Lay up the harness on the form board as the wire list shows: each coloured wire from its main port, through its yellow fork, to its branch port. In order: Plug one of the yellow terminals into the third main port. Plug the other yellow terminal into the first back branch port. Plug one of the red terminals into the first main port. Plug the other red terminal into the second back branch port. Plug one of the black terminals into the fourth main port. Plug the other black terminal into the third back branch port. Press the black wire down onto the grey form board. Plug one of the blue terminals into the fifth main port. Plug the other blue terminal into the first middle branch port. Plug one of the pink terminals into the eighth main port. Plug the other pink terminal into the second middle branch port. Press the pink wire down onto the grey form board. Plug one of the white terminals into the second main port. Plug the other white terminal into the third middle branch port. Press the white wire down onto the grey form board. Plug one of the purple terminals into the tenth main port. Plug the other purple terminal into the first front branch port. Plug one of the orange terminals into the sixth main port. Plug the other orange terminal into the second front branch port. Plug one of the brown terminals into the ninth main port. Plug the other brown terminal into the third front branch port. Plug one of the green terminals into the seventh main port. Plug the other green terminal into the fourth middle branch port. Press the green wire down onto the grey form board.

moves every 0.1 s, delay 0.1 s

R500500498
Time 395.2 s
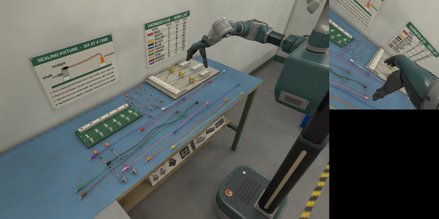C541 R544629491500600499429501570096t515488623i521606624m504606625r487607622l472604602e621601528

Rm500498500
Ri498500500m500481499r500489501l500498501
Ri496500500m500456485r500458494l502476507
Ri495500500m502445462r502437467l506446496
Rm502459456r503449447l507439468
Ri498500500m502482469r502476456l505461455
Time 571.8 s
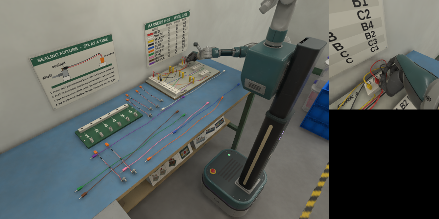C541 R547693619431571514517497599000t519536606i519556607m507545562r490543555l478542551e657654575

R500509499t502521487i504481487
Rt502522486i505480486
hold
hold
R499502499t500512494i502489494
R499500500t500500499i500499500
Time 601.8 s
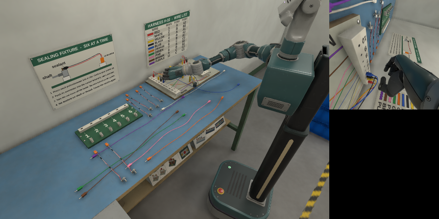C541 R505675541441545567423492437008t517530606i518564608m506543574r490540565l479540559e626636556

R537472499487519497500
R543490502485523496500
R545499503484525495500
R545501504484526495500
R544501503484526496500
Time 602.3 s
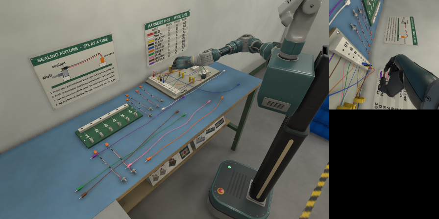C541 R526666542468564570405485471009t517530606i518564608m506543574r490540566l478539560e633632559

R544502503484526496500e511498502
R545503504484526495500e512494503
R545502504484526495500
R545502504484526495500
R545502503484525495500
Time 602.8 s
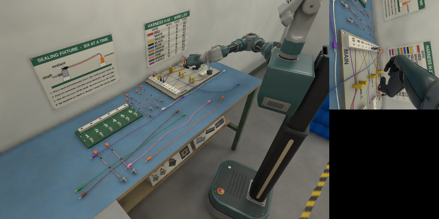C541 R550667543502583556402490518009t517530606i518564608m506543574r490540566l478539560e640630560

R544502503484524495500
R533501502488519497500
R517500501494511498500
hold
hold
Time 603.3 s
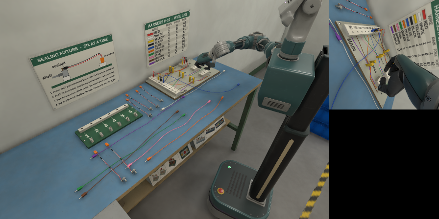C541 R566668543520591536412501547009t517530606i518564608m506543574r490540566l478539560e646629560

R500500499
hold
hold
B497499495
B487496482
B473492464
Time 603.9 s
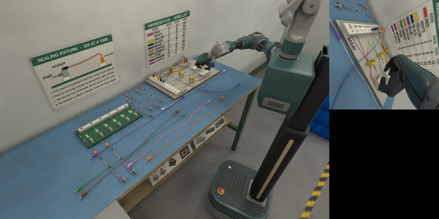C541 R568669544521591536413502549009t517530606i518564608m506543574r490540566l478539560e650629560

B460489447
B451487435
B448487431
B451488435
B459490445
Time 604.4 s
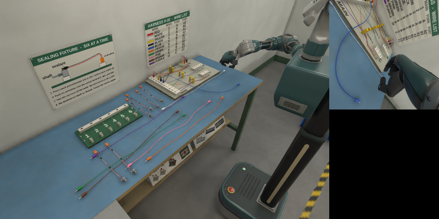C541 R618668549528591530425501566009t517530606i518564608m506543574r490540566l478539560e699629547

B471492461
B486496481
hold
hold
hold
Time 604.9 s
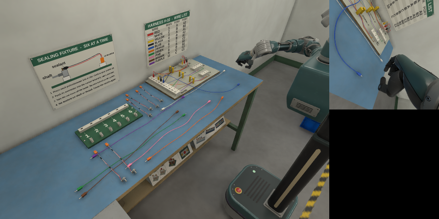C541 R632668548530591528430501571009t517530606i518564608m506543574r490540566l478539560e714629541

hold
hold
hold
hold
hold
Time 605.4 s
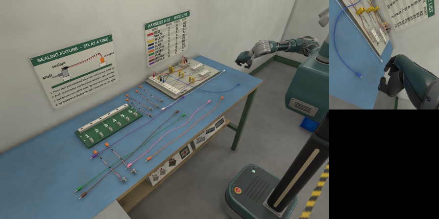C541 R633668548530591528430501571009t517530606i518564608m506543574r490540566l478539560e714629541

R500512498
R501525498
R502541498
R501547499500500500500
R501545498
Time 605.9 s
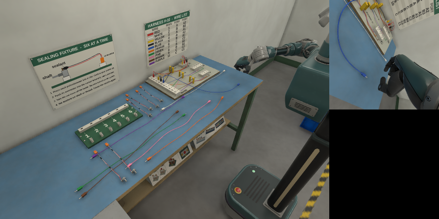C541 R633683548531591528430501571009t517530606i518564608m506543574r490540566l478539560e715634539

R501535498500500500500
R500519498
hold
hold
hold
hold
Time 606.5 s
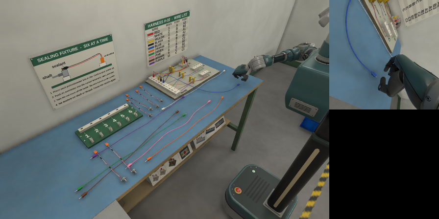C541 R634692548531591528430502571009t517530606i518564608m506543574r490540566l478539560e715638538

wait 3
R499505499505500495500
R499511498510500490500e479509503
R498516497513500487500
R499515498513500487500
R500517498512500488500
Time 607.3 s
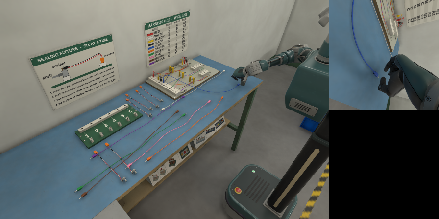C541 R634697548544580541430502571009t517530606i518564608m506543574r490540566l478539560e706643539

R500517498511500489500
R500516497507500493500
R500513498503500497500
R501508499
R500503499
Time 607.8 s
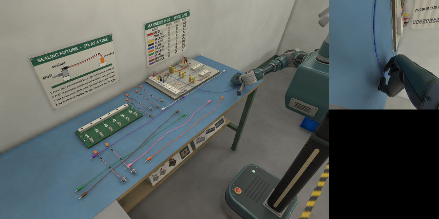C541 R634704548552570549430502572009t517530606i518563607m506543574r490540566l478539560e700648538

hold
Ri499501500
hold
Rt500505500i500496500
R500500499501500500500
hold
R500501498i500495500
Rt500501500
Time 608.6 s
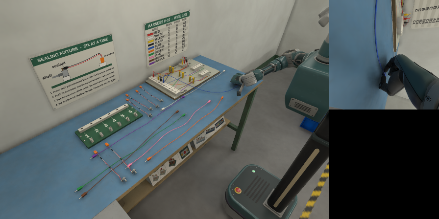C541 R634704548552570549430501572003t517534606i518561608m506543574r490540566l478539560e699648538

R501501498t500501500i501495500
Rt500502500i501494499
Rt500502500i501494499
Rt500503500i500496499
Rt501506496i502491495m500500499r500500499l501500499
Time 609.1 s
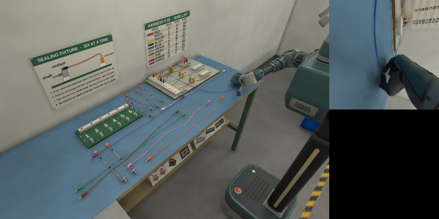C541 R634703548552570549430501572000t517536607i518559609m506543574r490540566l478539560e699648538

Rt502514490i503484489m500500497r500500497l501500497
R500500498t503520485i505478484
R496491498t503520487m500500497r500500497l501500497
R490481497t503520487m500500497r500500497l501501497
R486470499t503519487i504479485m500500497e488488506
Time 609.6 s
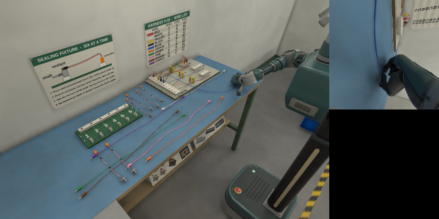C541 R633702548552570549430502572000t517537606i519558608m506543570r490540562l479539556e698648539

R485465499499502502500t503515491i503483489m500500497r500500497l500500498
R486455499497505505500t502510494i502487492m500500497r500501497l500500498
R487445499496508508500t502508495i502489493m500500497l500500498
R488438499495510510500m500500497r500501497l500501498e489476508
R489435499494511511500t501509495m500500497r500501498e488456512
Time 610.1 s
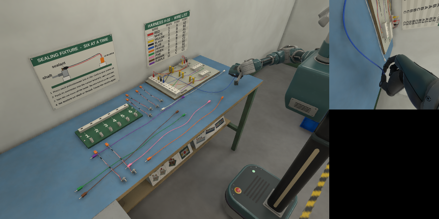C541 R626680548549576542436499577000t518537606i521557608m506543565r490540558l479540553e692640542

R489434499493511511500e489439513
R489434499493512511500t502511494i501489493m500501499r500501499l500501499e490435509
R487435499492513512500t502513492i501487491m500502499r500502499
R485436498492513513500t502512493i502487492l500501499
R482438497491513514500t502509495i501490494e492449497
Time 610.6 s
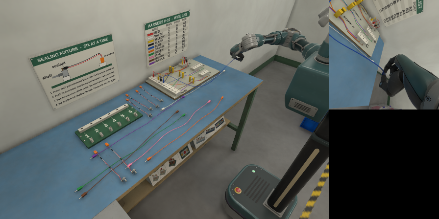C541 R619648548539589523453498588000t518537606i521557608m506545563r490542556l478541551e686613546

R478438496491515515500e490445494
R474440495491516516500e488447490
R470444493490517517500e487450487
R467448493490517518500t501511494i501489493e487449483
R465451492489518518500t502513493i502487492e486453481
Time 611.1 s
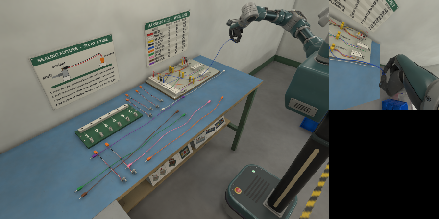C541 R605619545515599500480503598000t518536606i519557608m506545562r490543556l478542551e680586540

R464454492489518518500t502515491i503485490e485458479
R464455492490517518500t503518490i504484489e484466480
R468461493491515517500t503520488i504482487e483479484
R474468494493513514500t503521486i504480485e484489489
R485482496496508508500
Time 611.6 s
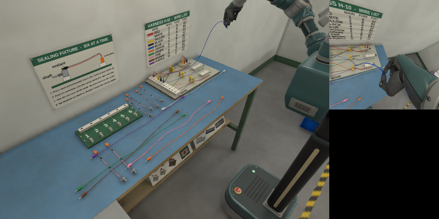C541 R586597542482597483506518598000t518537606i519556608m506545562r490543556l478542551e671571531

Rt503519487i504481486
Rt502515491i503485490m500500499r499501499
R501500499t501511494i502489493l500501499
Rt501509496i502491495
hold
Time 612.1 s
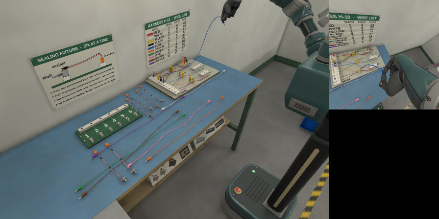C541 R584594542477596482510520597000t518537605i519556608m506545561r490544555l478542550e670570531

Ri501491494m500500501l501499501 B506504500
B516511500
B529520500
B538527501
B543530502
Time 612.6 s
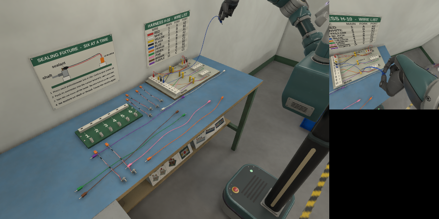C541 R576594543477596483510520598000t518537606i520556608m506545562r489544555l478542550e658570533

B540528501
B531522500
R506497498500500501500 B518513500
hold
hold
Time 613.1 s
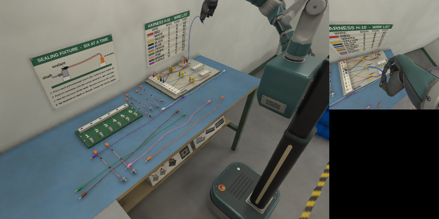C541 R555595547477596482509520598000t518537606i520557608m506545562r489544555l478542550e643570537

hold
hold
hold
hold
hold
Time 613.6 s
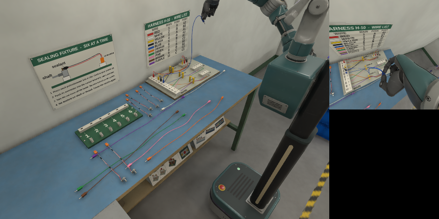C541 R556594547477596482509520597000t518537606i520557608m506545562r489544555l478542550e643571536

hold
hold
hold
hold
Rt503510495
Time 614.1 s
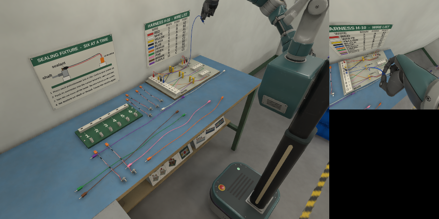C541 R556594547477596482509520598000t518537606i520557608m506545562r489544555l478542550e643570536

hold
hold
hold
hold
hold
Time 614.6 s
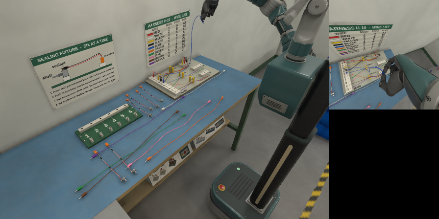C541 R556594547477596482509520598000t519537606i520557608m506545562r489544555l478542550e643570536

R514500508499503503500
R529501518497505506500
R546502530495508509500
R553503536494509510500e557520516
R555505539493510510500e559523512
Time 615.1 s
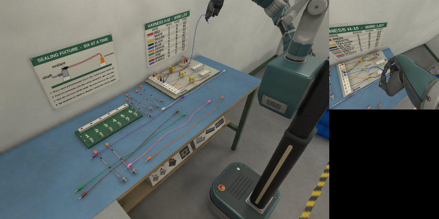C541 R569595556467592480515526595000t519536606i520557608m506545562r489544555l478542550e661577542

R552508540494509510500t502512493i501488493r500500501e555525508
R544516543495507508500t502510494i501490494e547528506
R537523547497506506500e537527504
R527531549e524525504
R519535549e514522504
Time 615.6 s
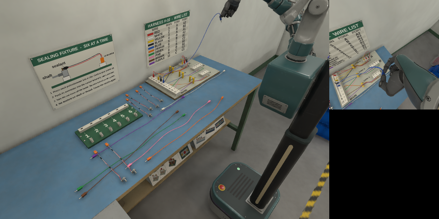C541 R592603578451584478523537590000t519537606i521557608m506545562r490544556l478542551e682589545

R512532542500500500500t502511494i500489493e508517503
R509525532t502513493i500487492
R506514517t502515491i500485490
Ri498485490r500500499
Rt502511494i501490494
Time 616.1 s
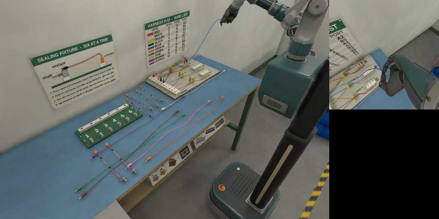C541 R597616595451584477523537590000t519536606i518557608m506545562r490544556l478542551e684595546

Rt501510494i502491495
hold
hold
hold
hold
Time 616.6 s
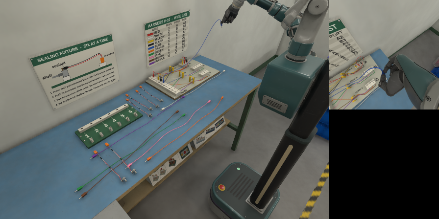C541 R597616594451584478523537590000t520536606i519557608m506545562r490543556l478542551e684595546

hold
hold
hold
hold
hold
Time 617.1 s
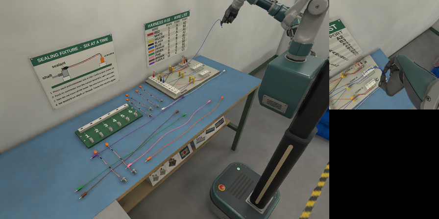C541 R597616594451584478523537590000t520536606i519557608m506545562r490543556l478542551e684595546

hold
hold
R504501490
R507503482
R510505477
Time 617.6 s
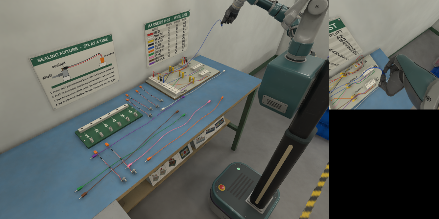C541 R598616591451584478523537590000t520536606i519557608m506545562r490543556l478542551e687595545

R511505476
R510505476
R509504479
R505502486500500500500t500510494
hold
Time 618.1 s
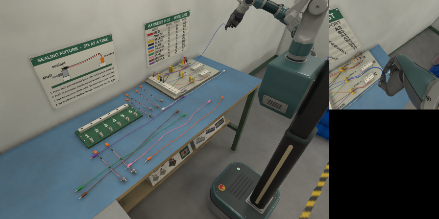C541 R603619581451584478523537590000t520536606i519557608m506545562r490543556l478542551e694598544

hold
hold
hold
hold
R501505497
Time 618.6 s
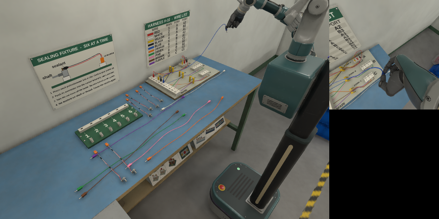C541 R603619581451584478523537590000t520536606i519557608m506545562r490543556l478542551e694598544

R501512495
R502516494
R502514495
R501508496
hold
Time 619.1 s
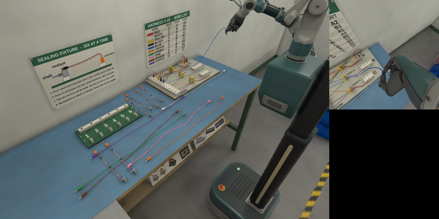C541 R603625580451584478523537590000t520536606i519557608m506545562r490543556l478542551e696601543

hold
hold
R500510498
R500520498
R500528498t499510494i501490494e507507498
R499528499e506505498
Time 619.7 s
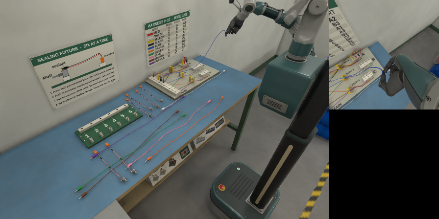C541 R603630580451584478523537590000t520536606i519557608m506545562r490543556l478542551e698603543

R495526503
R489522510
R480514520
R472509528
R469512535t500511494i502489493
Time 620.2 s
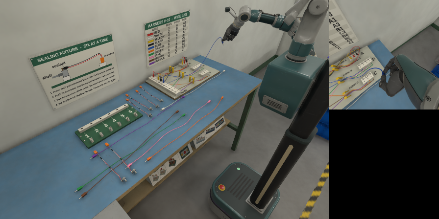C541 R598641586451584478523537590000t518536606i518557608m506545562r490543556l478542551e691604546

R470521539t501513492i503487491
R472528543502500502500t501516491i503485490e464505509
R473532544504500503500t501518489i504483488
R474532545509500505500t502520487i504481486
R473531543514500508500t502521485i504479484
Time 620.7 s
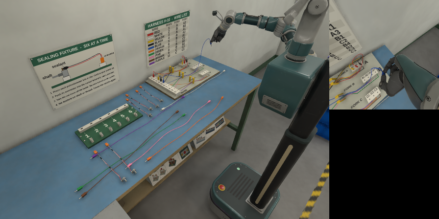C541 R583654607449584480522535591000t518536606i519557608m506545562r490543556l478542551e672607551

R470530531520500512500
R469529512522499513500
R471526479520499512500
R475521453516499510500
R479521443512499508500e507516499
